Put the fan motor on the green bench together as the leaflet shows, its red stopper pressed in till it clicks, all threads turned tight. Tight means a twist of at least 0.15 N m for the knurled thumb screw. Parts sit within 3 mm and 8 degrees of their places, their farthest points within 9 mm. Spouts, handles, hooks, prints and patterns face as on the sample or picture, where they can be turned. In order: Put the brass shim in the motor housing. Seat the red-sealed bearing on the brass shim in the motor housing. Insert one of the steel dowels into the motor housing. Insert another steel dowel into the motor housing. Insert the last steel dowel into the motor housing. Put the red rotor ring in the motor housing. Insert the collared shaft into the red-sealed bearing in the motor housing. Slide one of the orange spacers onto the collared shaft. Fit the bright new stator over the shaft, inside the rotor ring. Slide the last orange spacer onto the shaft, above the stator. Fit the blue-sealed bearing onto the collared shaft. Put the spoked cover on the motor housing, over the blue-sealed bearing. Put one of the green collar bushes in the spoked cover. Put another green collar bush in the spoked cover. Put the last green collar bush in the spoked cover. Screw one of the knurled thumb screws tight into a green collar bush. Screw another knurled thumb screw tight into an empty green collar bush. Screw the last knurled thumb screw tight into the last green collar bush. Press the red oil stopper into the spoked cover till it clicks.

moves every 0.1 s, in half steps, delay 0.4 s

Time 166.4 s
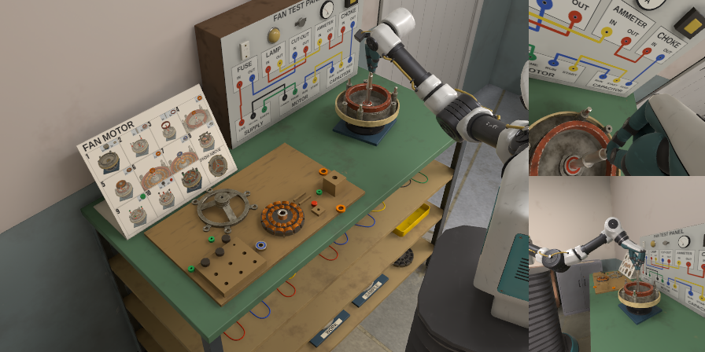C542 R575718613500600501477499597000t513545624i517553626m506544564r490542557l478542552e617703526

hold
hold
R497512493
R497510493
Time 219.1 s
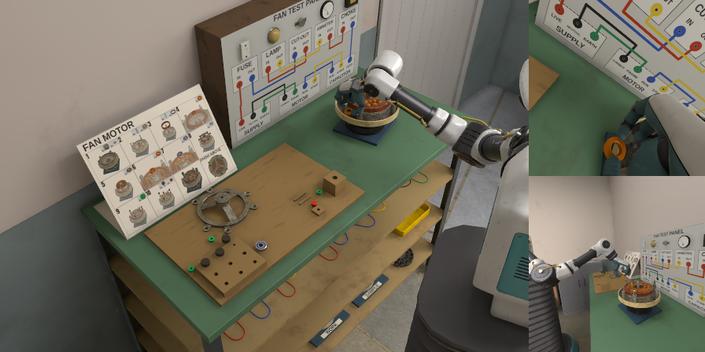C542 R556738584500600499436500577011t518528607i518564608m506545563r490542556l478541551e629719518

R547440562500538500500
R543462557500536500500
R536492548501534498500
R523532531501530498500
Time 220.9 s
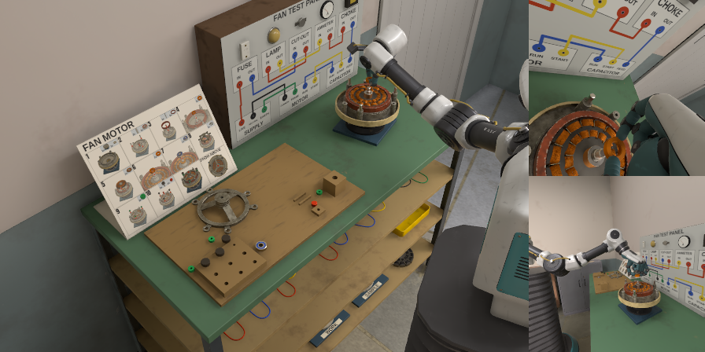C542 R576729613500600500495500600011t518528607i518564608m506545563r490542556l478541551e617709523

R502508497
R502508497
R502508497
R500508496
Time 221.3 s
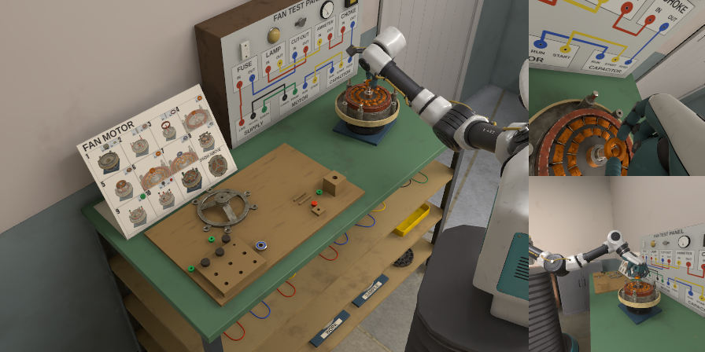C542 R575732613501600499494501600012t517528607i518564608m506546562r490543556l478542551e616709523

R499508497
R499508497
R502506497
R502508497
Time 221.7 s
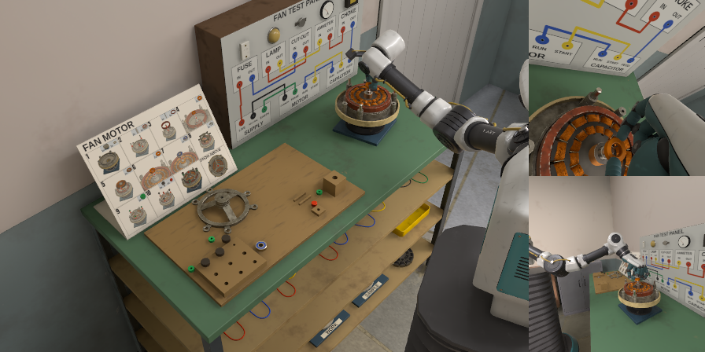C542 R575734613501600499494501600012t517528607i518564608m506546562r490543556l478542551e616710522

R502508497t501507497
R500508496
R502508497
R502508497
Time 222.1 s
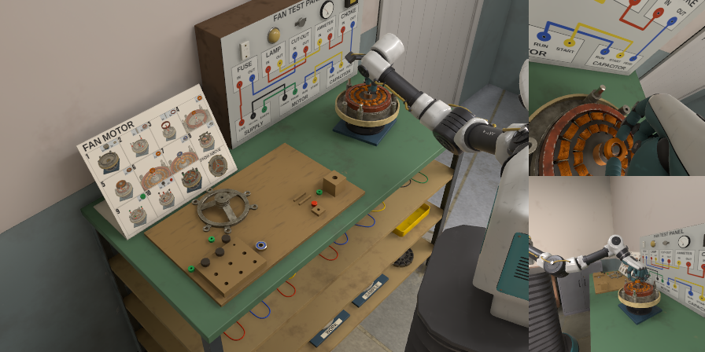C542 R575737613501600499494501600012t517528607i518564608m506546562r490543556l478542551e616711522

R500508496
R500506496
hold
R502496497
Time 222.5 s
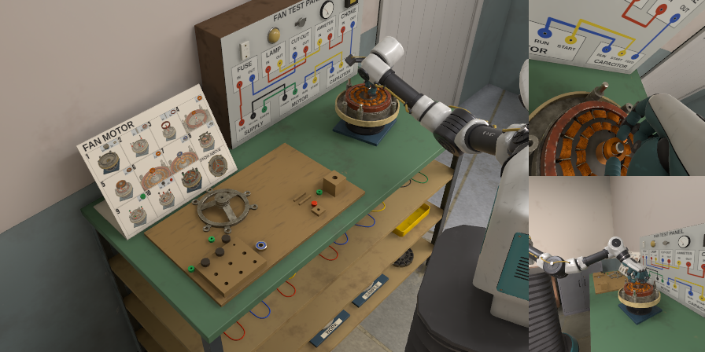C542 R575739613501600499494501600012t517528607i518564608m506546562r490543556l478542551e616712521

hold
hold
R500496496
hold
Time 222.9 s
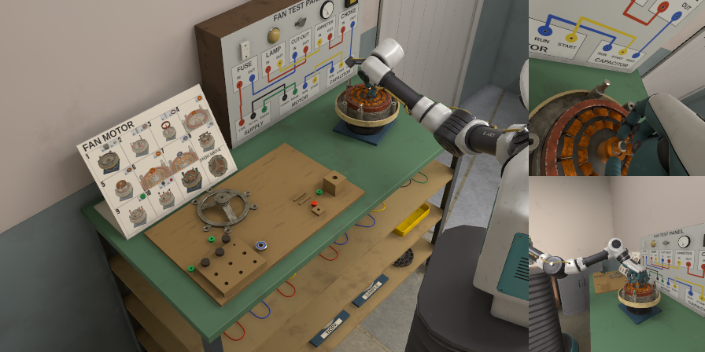C542 R575740613501600500494500600012t517528607i518564608m506546562r490543556l478542551e616712521

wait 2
Rt500505498i502493497
Rt500502499i501497499
Rt500499500i500501500
Rt500496501i499503500
R499498497501500498500t499494500i499505499
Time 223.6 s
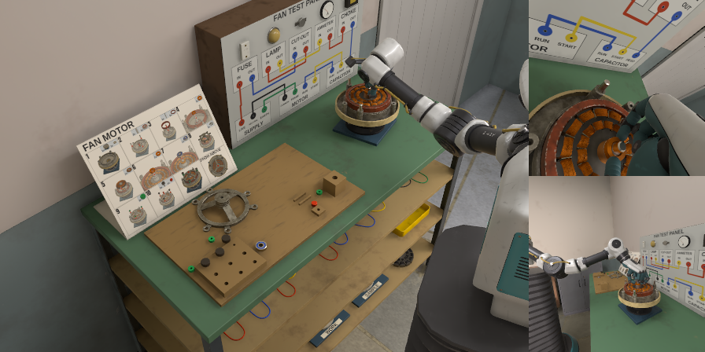C542 R575740613501600499494501600012t517528607i518564608m506546562r490543556l478542551e616712521

Rt499493501i499506499m500499505r500499502l501498502
Rt499498499m500499506r500498506l500499503
R502494497i500502500m500500506r500498506l501498505
R502492497t500502499m500500506r500500502
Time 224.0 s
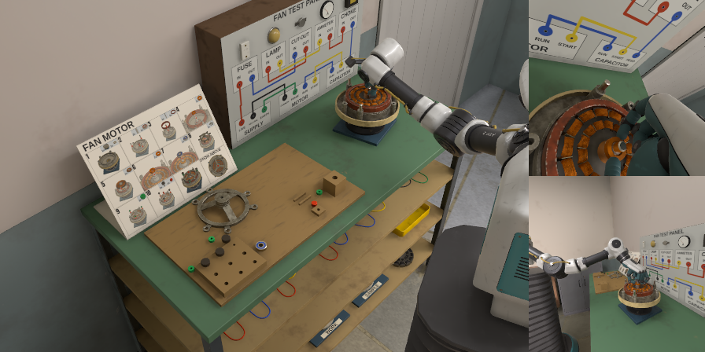C542 R575740613501600499494501600014t517527607i518566608m506546562r490543556l478542551e616712521

R502482497i500499500m500499505r500500502l500500502
R502470497t500496500i499503500m500499504r500499503l500500502
R502462497t500496500
R502464497r500500502l500500502
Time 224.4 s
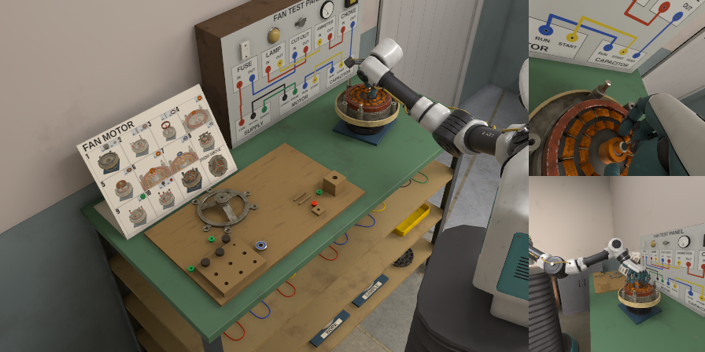C542 R575740613502600500494501600021t516522607i517572607m506545568r490541561l478540554e616712521

R502474497r500501502
hold
Rr500500501l501500501
hold
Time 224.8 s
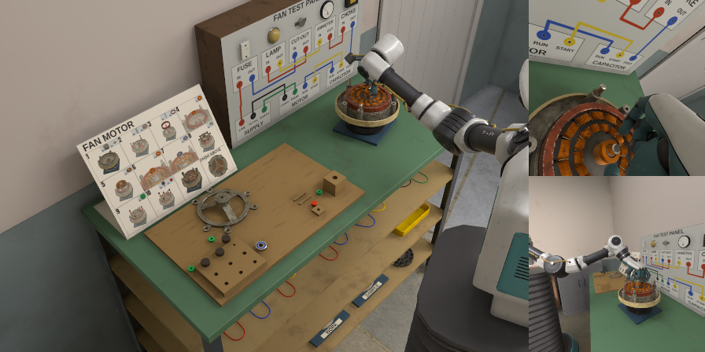C542 R575737613502600500494500600023t516521606i517573607m506544573r490540564l478540557e616711522

Rl501499501
B501503503
B504511510
R499494494500500500500 B509524520
B513536531
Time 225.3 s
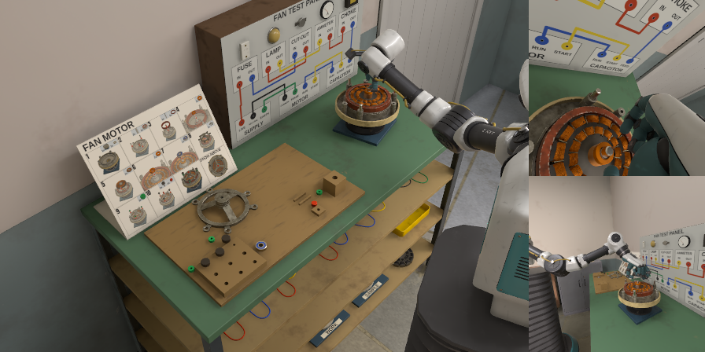C542 R575733613502600500494501600025t517519606i516575607m506544574r490540566l479540559e615710522

B516547540
B518555547
B520560552
B520561553
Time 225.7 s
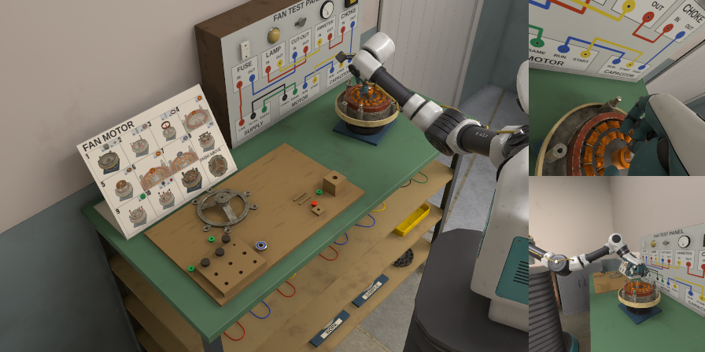C542 R563733608501600499490501599025t516519606i516575607m506544574r490540567l479539560e608710519

B519559551
B518555548
B516549542
R504498500 B513540535
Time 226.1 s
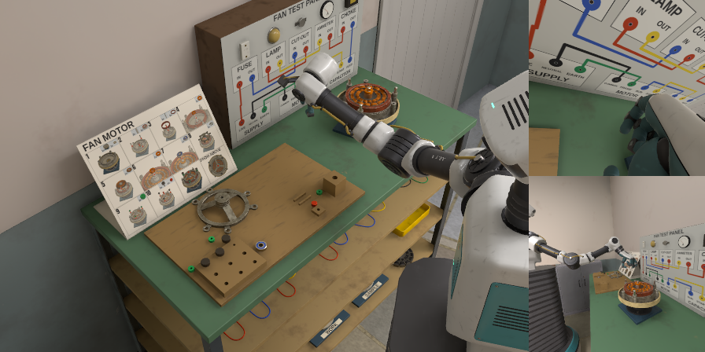C542 R522733583502600500478501597025t517519606i516575607m506544574r490540567l479539560e577710500

B510529526
B505516514
hold
hold
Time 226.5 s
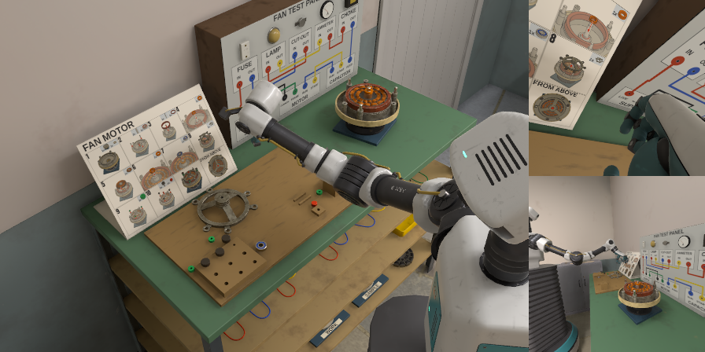C542 R478733547502600500463501593025t517519606i516575607m506544574r490540567l479539560e548709476

hold
hold
hold
hold
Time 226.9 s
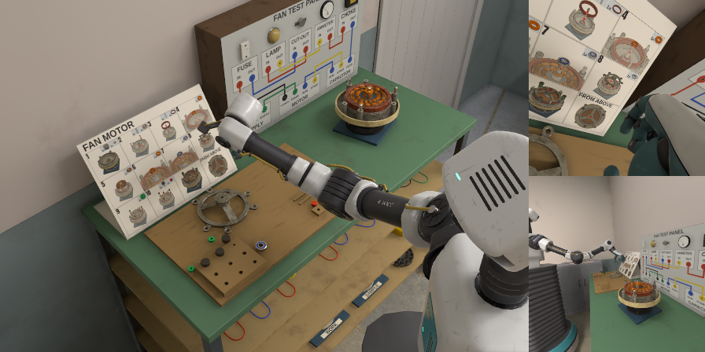C542 R469733537502600500460501591025t517519606i516575607m506544574r490540567l479539560e538709466

hold
hold
hold
hold
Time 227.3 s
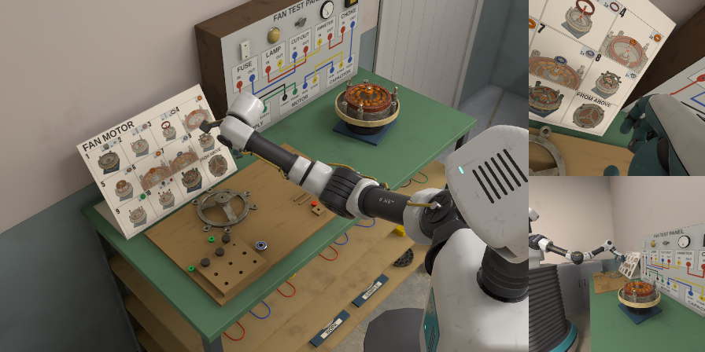C542 R469733538502600500460501591025t517519606i516575607m506544574r490540567l479539560e538709466

R506500487500498500500
R508506475500496500500
R516518456500492500500
R521528435500490500500
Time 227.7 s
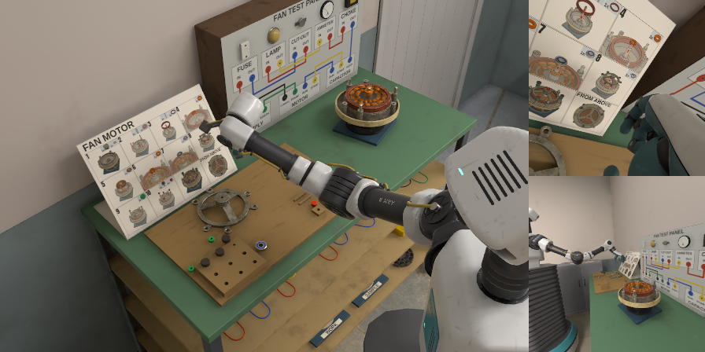C542 R469733538502600500460501591025t517519606i516575607m506544574r490540567l479539560e538709466

R526538420499488502500
R529542410499486502500
R530544406499484502500
R530544406499482502500
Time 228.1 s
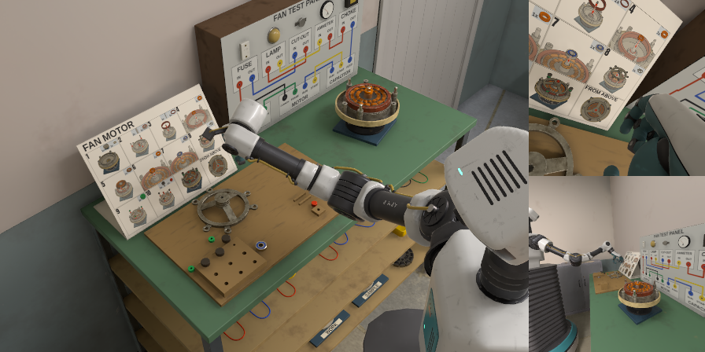C542 R471736532502600500456501590025t517519606i516575607m506544574r490540567l479539560e543713467

R530546406497482501500
R529546407497484501500
R526544408499484502500
R526544408499484502500
